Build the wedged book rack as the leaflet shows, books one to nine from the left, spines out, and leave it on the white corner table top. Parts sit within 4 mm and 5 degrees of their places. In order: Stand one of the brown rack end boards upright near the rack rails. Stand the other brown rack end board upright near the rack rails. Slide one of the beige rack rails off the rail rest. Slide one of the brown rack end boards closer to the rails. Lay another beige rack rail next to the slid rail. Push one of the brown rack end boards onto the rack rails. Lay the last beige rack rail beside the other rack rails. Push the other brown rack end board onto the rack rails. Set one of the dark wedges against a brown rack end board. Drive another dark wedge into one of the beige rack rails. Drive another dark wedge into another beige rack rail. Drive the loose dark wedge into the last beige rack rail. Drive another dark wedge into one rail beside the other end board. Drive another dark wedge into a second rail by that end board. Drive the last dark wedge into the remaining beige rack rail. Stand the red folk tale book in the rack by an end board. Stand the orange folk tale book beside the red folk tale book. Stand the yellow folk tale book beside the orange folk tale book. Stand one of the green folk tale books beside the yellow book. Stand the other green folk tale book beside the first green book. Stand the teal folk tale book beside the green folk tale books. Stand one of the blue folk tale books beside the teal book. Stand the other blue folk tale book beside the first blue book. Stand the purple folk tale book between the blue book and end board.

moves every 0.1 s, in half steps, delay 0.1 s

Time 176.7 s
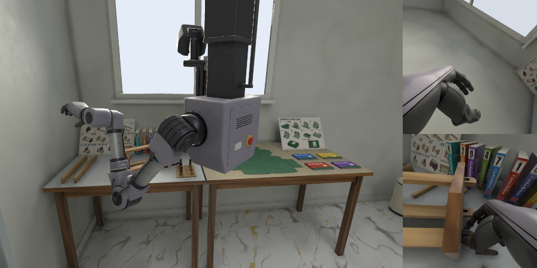C516 R442646603465588468466520592005t515532624i522560625m505545563r488543556l472540551e520620535 L363553478431561540541578453042t515482624i523425626m505425625r487424622l466424610e432616428

Rt500496500r500499506l500499504
Rm500500506r500499506l500499504
Rm500500506r500499505l500499504
R502498500r500499504l500499504
R509486506l500499502
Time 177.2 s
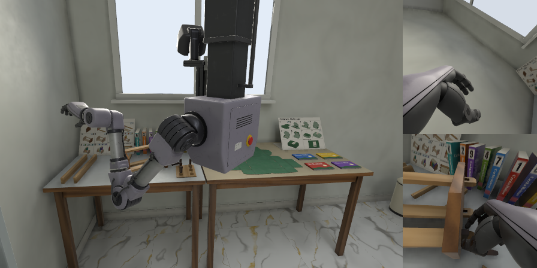C516 R442646603465588468466520592013t515527624i522565625m505544572r489541564l473539558e520620535 L363553477431561540541578453042t515482624i523425626m505425625r487424622l466424610e432616428

R517476515l500499501
R522474520
R520478518
R510488509
R503496503
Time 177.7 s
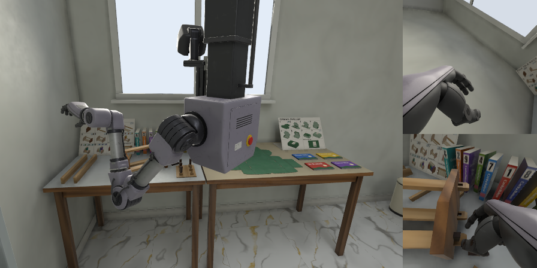C516 R447641606465588468466519592013t515527624i522565625m505544574r489540566l473538559e523619540 L363553478431561540541578453042t515482624i523425626m505425625r487424622l466424610e432616428

hold
hold
R514498495500508502500t500498500i500502500
R534498488499518504500
R563500479499530506500t500499500
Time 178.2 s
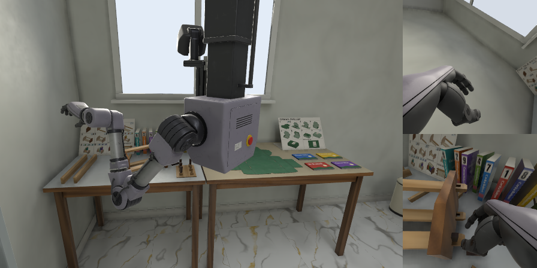C516 R449640606463588470469519593014t515526624i522566625m505544574r489540566l473538559e527622538 L363553478431561540541578453042t515482624i523425626m505425625r487424622l466424610e432616428

R587502475500538508500
R603504471499538510500
R609504470498538510500
R606504472498534508500
R593506476499526506500
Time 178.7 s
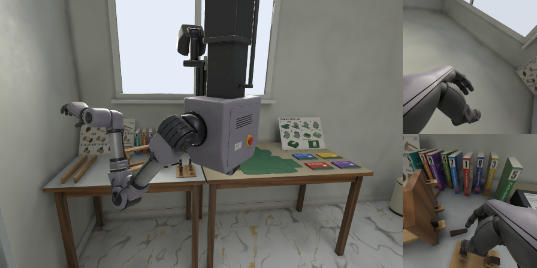C516 R474641599448584485501519598015t515525624i522567625m505544574r489540566l473538559e556630528 L363553477432561540541578453042t515482624i523425626m505425625r487424622l466424610e432616428

R573506482499520506500
R546504489499512504500
R520502495500506502500
hold
R500500500
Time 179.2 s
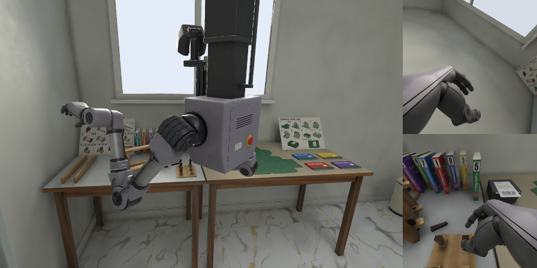C516 R488641596443582492514520597015t515525624i522567625m505544574r489540566l473538559e571628526 L363553477431561540541578453042t515482624i523425626m505425625r487424622l466424610e432616428

hold
hold
hold
R500516500
R502530500500502498500
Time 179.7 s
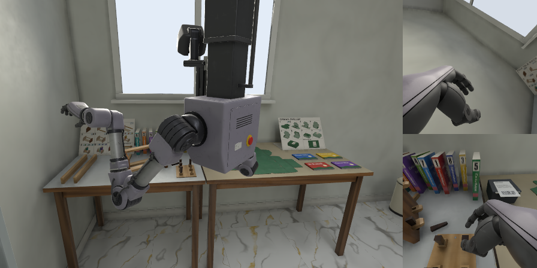C516 R488642596443582492514520597015t515525624i522567625m505544574r489540566l473538559e571628526 L363553478431561540541578453042t515482624i523425626m505425625r487424622l466424610e432616428

R500534498
R499530498500500500500
R500518500
hold
hold
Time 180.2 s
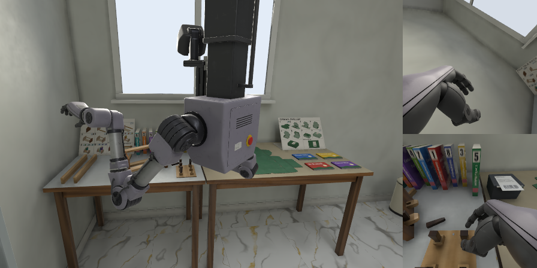C516 R488649596444582492515519597015t515525624i522567625m505544574r489540566l473538559e571629523 L363553477431561540541578453042t515482624i523425626m505425625r487424622l466424610e432616428

hold
Rt500502500i500499500
Rt500506500i499496500
hold
Rt500505500i499496500
Rt500504500i499496500
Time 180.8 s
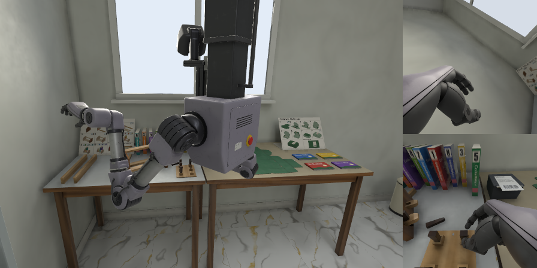C516 R488649596444582492515519597008t515531624i522563625m505544574r489540566l473538559e571629523 L363553478431561540541578453042t515482624i523425626m505425625r487424622l466424610e432616428

Rt500504500i499496500
Rt500504500i499495500
Rt500504500i499495500
Rt500505500i499495500
Rt501504499i500496499
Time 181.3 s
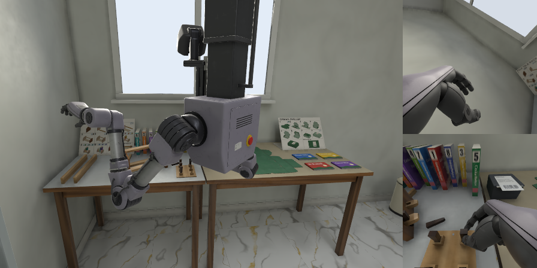C516 R488649596444582492515519597001t515535625i521558626m505544574r489540566l473538559e571629523 L363553478431561540541578453042t515482624i523425626m505425625r487424622l466424610e432616428

Rt501510496i499491496m500499498r500500498l500500498
Rt502516494i499485493m500500497r500500497
R500498500t502517494i499484493m500500497l500500497
R500478500t503517494i499484493m500500497r500500497
R495458503m500500497r500500497l500500498
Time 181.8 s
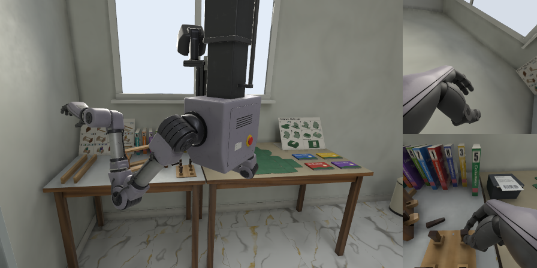C516 R488647596443582492515519597000t513537624i521557625m505544570r489540563l473538556e571629523 L363553477431561540541578453042t515482624i523425626m505425625r487424622l466424610e432616428

R471454515504492501500t505516494m500500497l500500498
R442462526509484504500m500500497r500500497l500500498
R410472537514478508500
R391480546520472509500m500500497r500501497l500501498
R386486551522466510500
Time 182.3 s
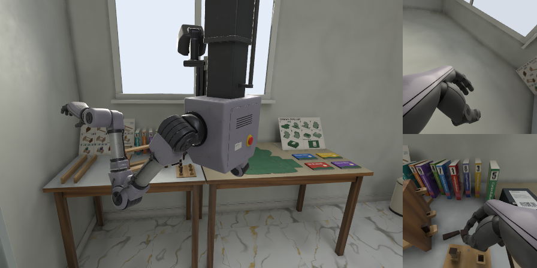C516 R469638604441580491498509600000t513537624i521557625m505544566r488541558l473538554e553629530 L363553477431561540541578453042t515482624i523425626m505425625r487424622l466424610e432616428

R385490553524464510500
R392494551526464513500i499484493m500501498r500501499l500501498
R399498546526464513500
R422502538522470510500
R450502526514482508500t505516494r500501499l500501499
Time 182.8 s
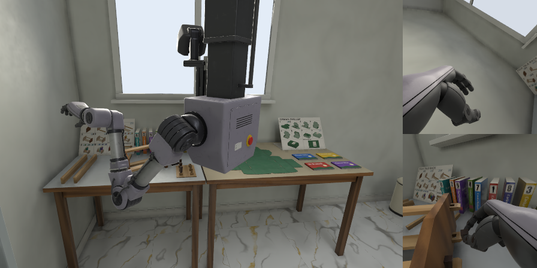C516 R441636617437577487465486593000t513537624i521557625m505545563r488542557l472539551e532623539 L363553478431561540541578453042t515482624i523425626m505425625r487424622l466424610e432616428

R479504511507492504500
R495504503
hold
hold
R492504492501506504500
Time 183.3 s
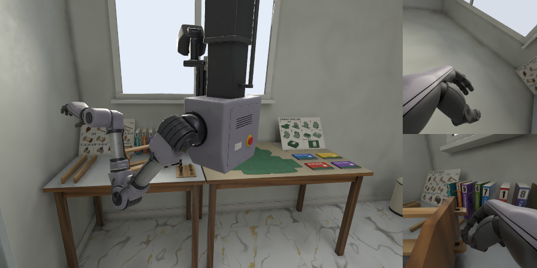C516 R438636618436576488462483591000t513537624i521557625m505545563r488543556l472540550e530621540 L363553478431561540541578453042t515482624i523425626m505425625r487424622l466424610e432616428

R484508483502512509500
R481510479501514511500
R484508483502514509500
R490504491
hold
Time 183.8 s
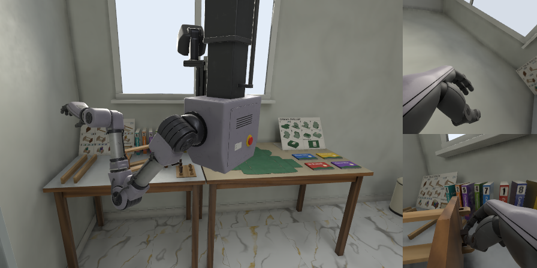C516 R434638614430571496473479594000t513537624i521557625m505545563r488543556l472540550e527624532 L363553477431561540541578453042t515482624i523425626m505425625r487424622l466424610e432616428

Rt506516494
hold
hold
R500506500
R500510498
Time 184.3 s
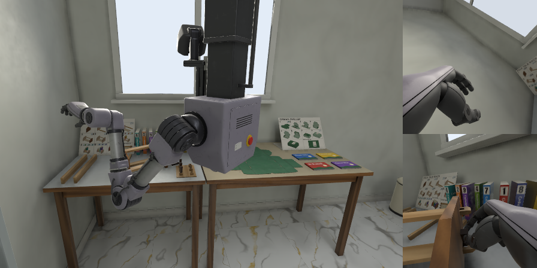C516 R434638614430571496473479594000t515537624i521557625m505545563r488543556l472540550e527624532 L363553478431561540541578453042t515482624i523425626m505425625r487424622l466424610e432616428

R503510497
R503506497
R503502497500500502500
R503500497498500500500
R502500499495500497500
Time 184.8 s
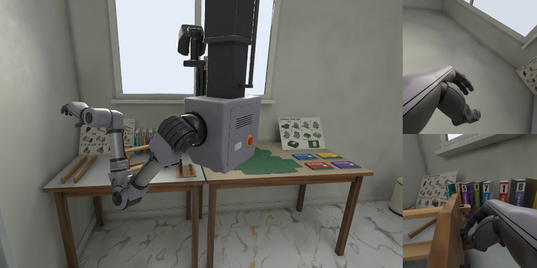C516 R435640613430571495473480594000t515537624i521557625m505545563r488543556l472540550e528625531 L363553478431561540541578453042t515482624i523425626m505425625r487424622l466424610e432616428

R500498502491500494500
R495496505485500488500
R492496508480500482500
R491496512480500482500
R491498512480500482500
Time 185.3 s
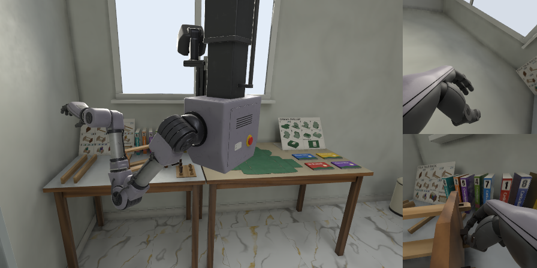C516 R434639615439577485472497596000t515537624i521557625m505545563r488543556l472540550e522621537 L363553478431561540541578453042t515482624i523425626m505425625r487424622l466424610e432616428

R491500510481500485500
R492502508485500486500
R495504505490500491500
R497506503495500495500
hold
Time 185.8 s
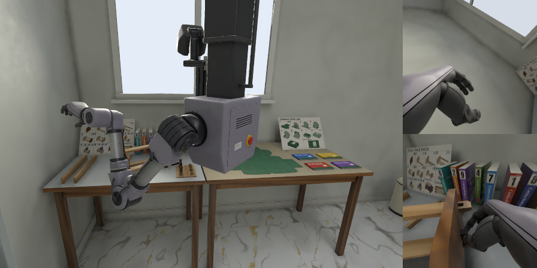C516 R432640616447581475472511595000t515537624i521557625m505545563r488543556l472540550e516615542 L363553478431561540541578453042t515482624i523425626m505425625r487424622l466424610e432616428

hold
hold
R496508501496492499500
R493514504495488497500
R494516509493490494500
